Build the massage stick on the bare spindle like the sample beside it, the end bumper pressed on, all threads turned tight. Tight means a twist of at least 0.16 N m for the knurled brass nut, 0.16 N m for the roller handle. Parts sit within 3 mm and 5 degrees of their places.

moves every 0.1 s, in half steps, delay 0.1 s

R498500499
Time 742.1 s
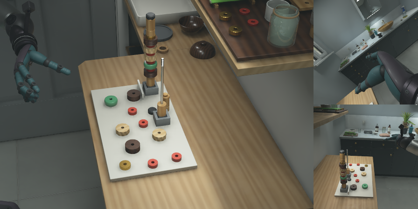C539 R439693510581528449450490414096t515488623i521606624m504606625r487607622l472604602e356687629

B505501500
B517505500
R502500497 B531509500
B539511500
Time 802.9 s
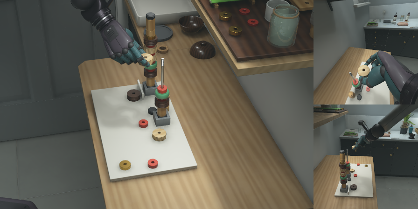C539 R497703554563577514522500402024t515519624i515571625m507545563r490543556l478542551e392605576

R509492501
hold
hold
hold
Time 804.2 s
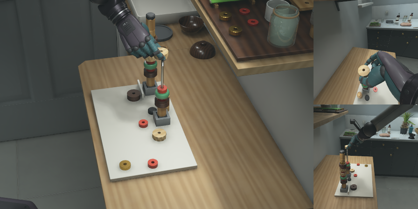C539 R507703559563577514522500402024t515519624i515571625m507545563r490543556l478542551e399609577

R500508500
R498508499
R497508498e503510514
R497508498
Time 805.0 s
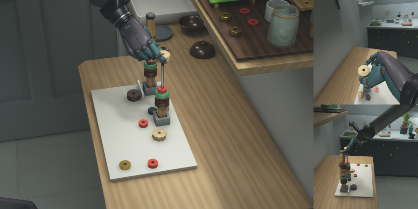C539 R508706560563577514522500402024t515519624i515571625m507545563r490543556l478542551e400611579

hold
hold
R498512499
R498530499
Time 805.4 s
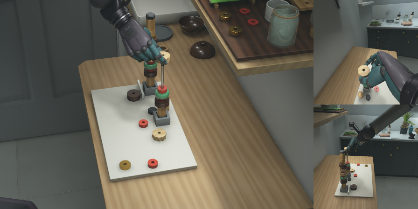C539 R508706560563577514522500402024t515519624i515571625m507545563r490543556l478542551e400611580

R498556499
R497576498
R497584498
R496582499
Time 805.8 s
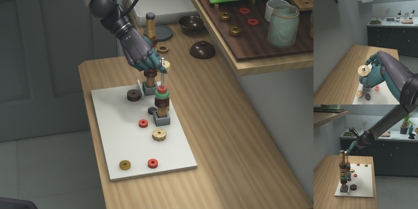C539 R508716560563577514522500402024t515519624i515571625m507545563r490543556l478542551e403615584

R497570498e524558550
R497558498
R498542499
R498528499
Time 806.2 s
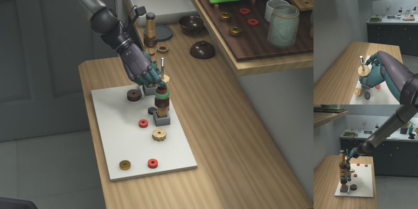C539 R508727560563577514522500402024t515519624i515571625m507545563r490543556l478542551e408625592

R498516499
hold
hold
hold
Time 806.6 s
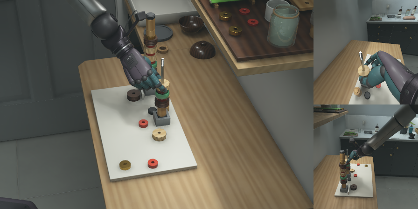C539 R508730560563577514522500402024t515519624i515571625m507545563r490543556l478542551e409628594

Rt501512498i501488497
Rt500504500i500496500
Rt500499500i500501500
Rt500497500i500503500
Rt500495500i500505500
Rt500494500i500508500m500499505r500498504l501498503
Rt500497500i500505500m500499506r500499504l500499503
Rm500500506r500498507l500499504
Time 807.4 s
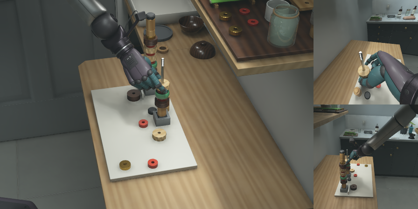C539 R508731560563577514522500402033t515513624i515579625m507544565r490542558l478541553e409628594

R495498497t500501500m500500506r500499504l500499502
R486498495m500500505r500500503l500500502
R473498494500502500500m500500504r500500502l501499504
R450502488500506500500r500500502l501499503
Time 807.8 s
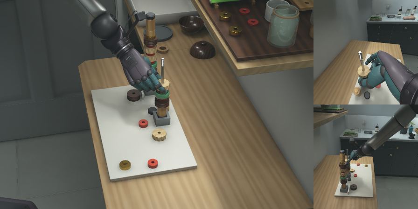C539 R507730560563577514522500402033t515513624i515580625m507544572r490541563l478540556e409628595

R432512485500512500500r500500502l501499503
R418534485500518500500r500500502e471518543
R416556484500524500500l500500501
R429576488500528500500
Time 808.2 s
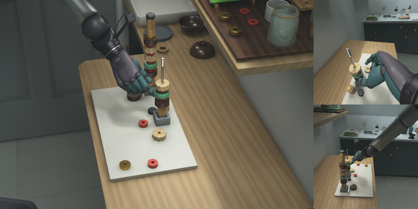C539 R496734557563577510515500401033t515514624i515580625m507544574r490541566l479539560e403630601

R448586491500528500500
R468584493500524500500
R485578494500518500500
R496564495500514500500
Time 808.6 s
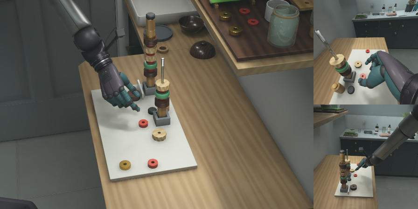C539 R488747556564577500500500400033t515514624i515580625m507544574r490541566l479539560e407639605

R504552498
R507538497500506500500e521536505
R507526497
hold
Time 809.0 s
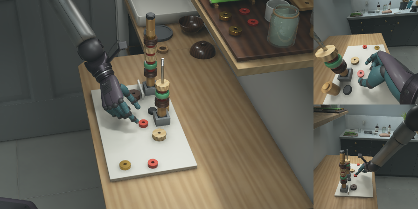C539 R489755555564577497495500400033t515514624i515580625m507544574r490541566l479539560e411645606

hold
hold
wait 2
R507516500t500505500i500495500
R517530500
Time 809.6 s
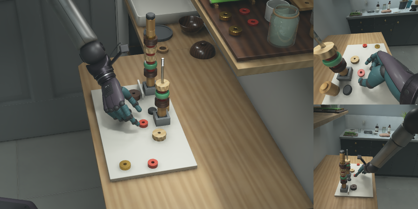C539 R490757555564577497495500400033t515514624i515580625m507544574r490541566l479539560e412647606

R520536499t500505500i500495500
R517528497t500504500i500495500
R508516498t500504500i500495500
Rt500504500i500495500
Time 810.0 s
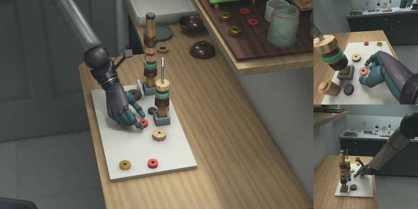C539 R493762555564577497495500400024t515519624i515573625m507544574r490541566l479539560e415651606

Rt500504500i500495500
Rt500504500i500495500
Rt499504500i500495500
Rt499504500i500495500
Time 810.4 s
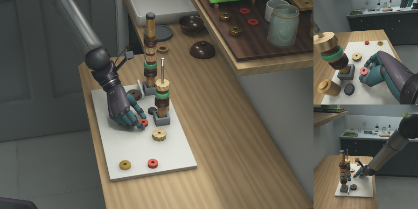C539 R493763556564577497495500400017t516523624i515567625m507544574r490541566l479539560e415652606

Rt499500500i500497500
R498498499t500506498i501494498r500500499l500500499
R498490499t500512497i501489496m500500497r500500497l500500497
R498476499t501515496i502488496l501500497
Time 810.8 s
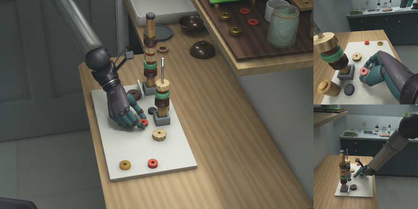C539 R493763556564577497495500400015t516525624i515565625m507544574r490541566l479539559e415652605

R498454496500498500500t501508498i501493498m500500497r500500497
R496434495500494500500t501506499i501495499m500500497r500500497l501501497e476448493
R495408494500490500500m500500497r500500497
R493390493500486500500m500500497r500500497l500500498
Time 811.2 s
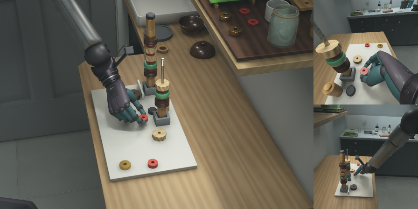C539 R493755555564577498497500400014t515525624i516565625m507544570r490541562l479540555e412644604

R491374492500484500500m500500497r500500497l500500498
R491370489500482500500e442396465
R491372489501480498500m500500497r499501498l500501499e439400458
R492378490501480498500e441406452
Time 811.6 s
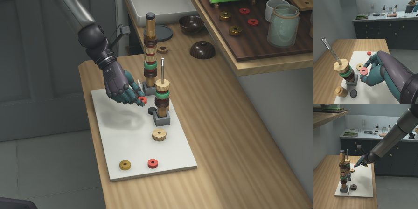C539 R492738554564577503505500400014t515526624i516565625m507544566r490541559l479540553e406631600

R495388489500482500500e447412442
R500396490500486500500
R506406492500488500500
R509416494498490499500
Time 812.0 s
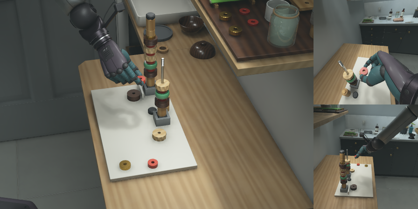C539 R492719553563577510515500401014t515526624i516565625m507544564r490541558l478541553e396615591

R514430497500492500500
R519442501500492500500
R523454501
R524466504
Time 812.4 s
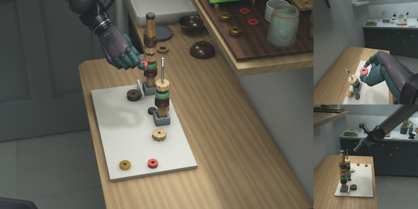C539 R494707553563577513520500402014t515526624i516565625m507544564r490541558l478541553e392607581

R521478502
R515486503
hold
R503496499
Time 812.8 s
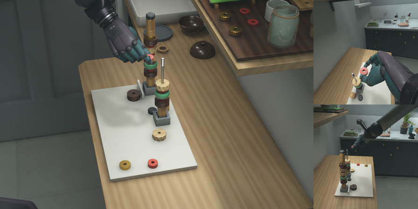C539 R498702554562577514522500402014t515526624i516565625m507544564r490541558l478541553e392606578

R499498497501500498500
hold
hold
hold
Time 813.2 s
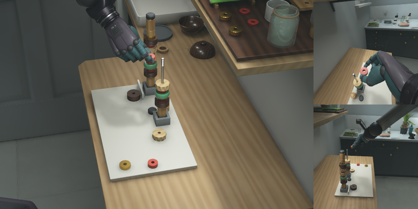C539 R499702554563577514522500402014t515526624i516565625m507544564r490541558l478541553e392606578

R513498509
R528498519
R540500527t502506499r500501499
R541500525
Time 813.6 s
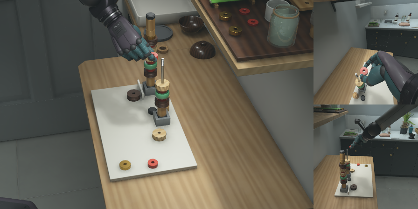C539 R502702556563577514522500402014t515526624i516565625m507544564r490541558l478541553e394606578

R531502521
R521504512
R512506508
R505506503e505512513
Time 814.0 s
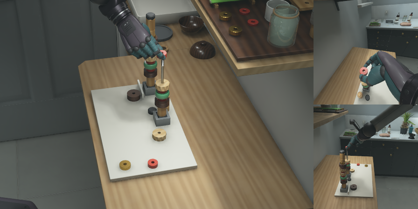C539 R507703559563577514522500402014t517525624i516565625m507544564r490542557l479541553e398609578

R500508500e505510513
R498508499
R498508499
R497508498
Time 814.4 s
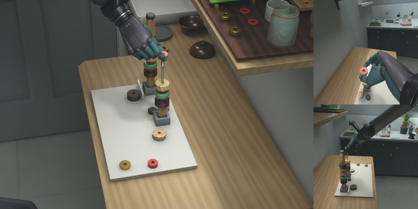C539 R508704560563577514522500402014t517525624i516565625m507544564r490542557l479541553e399610580

R497508498
R497508498
hold
hold
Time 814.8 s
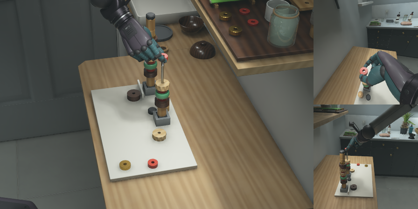C539 R508706560563577514522500402014t517526624i516565625m507544564r490542557l479541553e400611581

hold
hold
R498510499
R498524499
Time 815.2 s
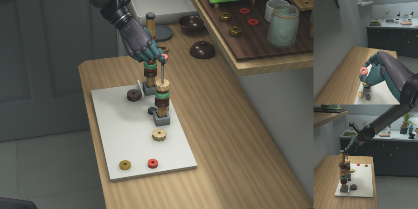C539 R508707560563577514522500402014t517526624i516565625m507544564r490542557l479541553e400612581

R498546499
R498560499
R497568498
R497566498e523552547
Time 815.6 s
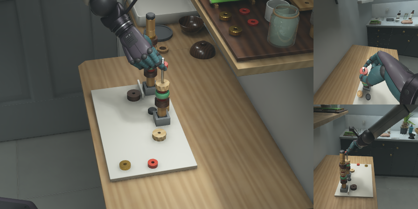C539 R508714560563577514522500402014t517526624i516565625m507544564r490542557l479541553e402615585

R497558498
R497548498
R498534499t499506499
R498524499
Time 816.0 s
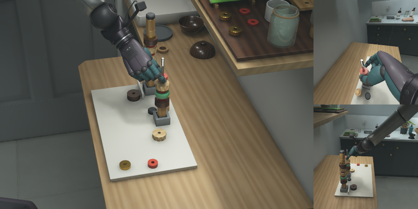C539 R508724560563577514522500402014t517526624i516565625m507544564r490542557l479541553e406623592

hold
R497506498
hold
hold
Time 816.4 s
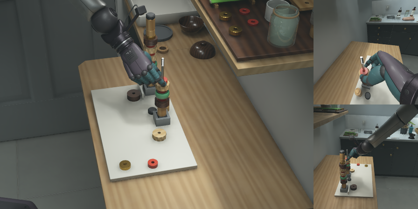C539 R508726560563577514522500402014t515526624i516565625m507544564r490542557l479541553e407626594

hold
Rt501503499i500497499
Rt499500500i499500500
Rt500498500i500502500
Rt500496500i500504500
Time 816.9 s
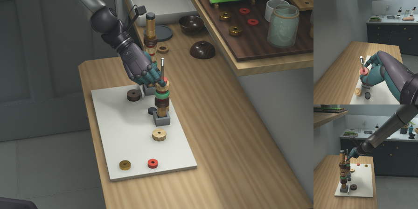C539 R508726560563577514522500402016t515524624i515566625m507544564r490542557l479541553e407626594

Rt500489500i500512500m500500502r500500502l500500502
Rt500482500i500523500m500499506l500499504
Rt500486500i500517500m500500506r500498506
Ri500508500m499500506l500500503
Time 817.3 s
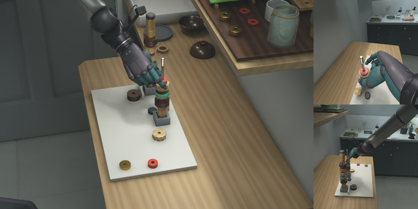C539 R508726560563577514522500402041t515509624i515587626m507543569r490541561l478540556e407626594

Rm499500504r500499505l500500502
Rr500500502
R491496496m500500502r500500502l501500501
R480498494l501500501
R462502484499500502500
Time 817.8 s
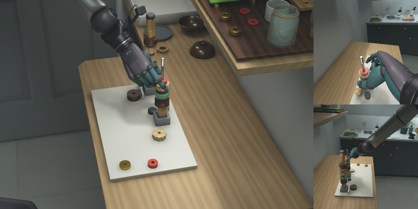C539 R507726560563577514521500402044t515506624i515587626m506543574r490540565l478540558e406625594

R443512473498500506500l500499501
R441534455498500511500
R454562440497500515500
R478584429496500517500e546560517
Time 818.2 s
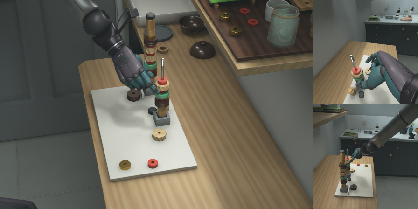C539 R499729555560579513522500402044t515506624i515587626m506544574r490540566l478539559e405627597

R500592432495500518500e564566498
R513588441496500517500e572560479
R520580453497500515500e570550465
R521570466498500511500
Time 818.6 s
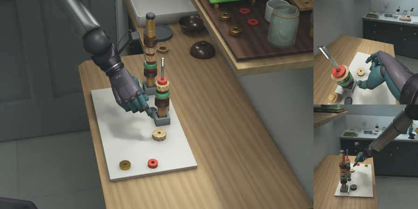C539 R499744545552585511522500402044t515506624i515587626m506544574r490540566l478539559e416637596

R520560477499500509500
R516546487
R513532492
R506520495
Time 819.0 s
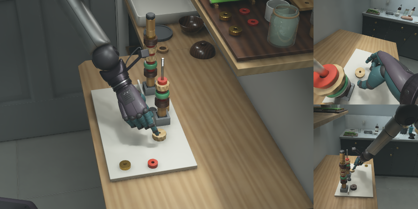C539 R502754541548587511522500402044t515506624i515587626m506544574r490540566l478539559e422643592

R501510498
hold
hold
hold
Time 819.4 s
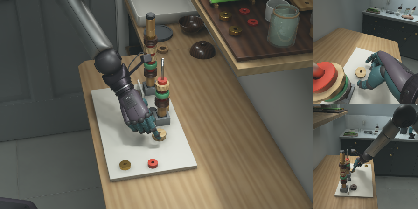C539 R503756541548587511522500402044t515506624i515587626m506544574r490540566l478539559e423644592

hold
R506514499t500505500i500496500
R512530501
R513536502t500505500i500496500
R511532502t500505500i500496500
